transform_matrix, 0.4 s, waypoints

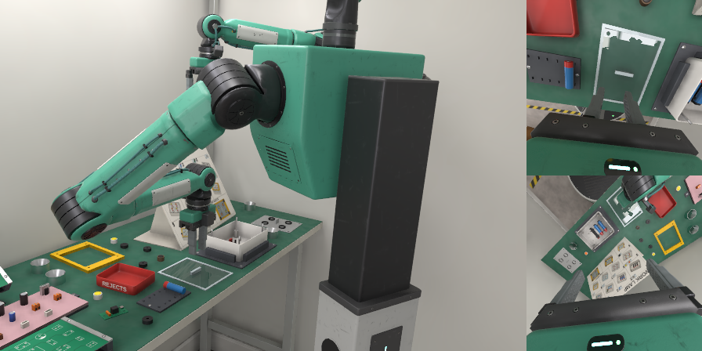R 547 75 498, 0 0 -100, 0 100 0, 110. L 391 169 93, -1 0 -100, 49 -87 0, 34. Base. Camera -769 688 635, 82 -51 -24, -52 -85 6
right matrix: -1.000 0.000 -0.002 0.547 0.000 1.000 -0.002 0.075 0.002 -0.002 -1.000 0.498; gripper: 0.110
left matrix: 0.872 0.489 -0.005 0.391 0.489 -0.872 -0.002 0.169 -0.005 -0.001 -1.000 0.093; gripper: 0.034
base: 0.000 0.000 0.000

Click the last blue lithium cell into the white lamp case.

right matrix: -1.000 0.000 -0.001 0.548 0.000 1.000 -0.001 0.074 0.001 -0.001 -1.000 0.498
left matrix: 0.872 0.489 -0.003 0.334 0.489 -0.872 0.003 0.258 -0.001 -0.004 -1.000 0.051
